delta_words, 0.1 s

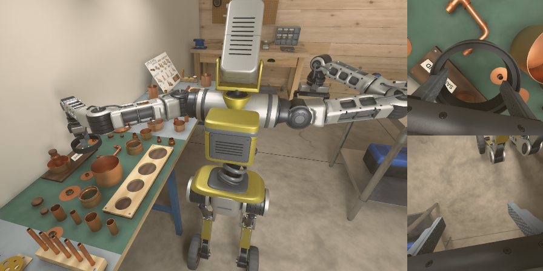R 466 442 839, 0 100 0, -97 0 23, 110. L -584 590 804, 0 100 0, 40 0 -92, 91. Base. Camera 720, -1 57 82, 100 2 0

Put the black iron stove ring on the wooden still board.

R right 1 L up 3 open 4 B508500500
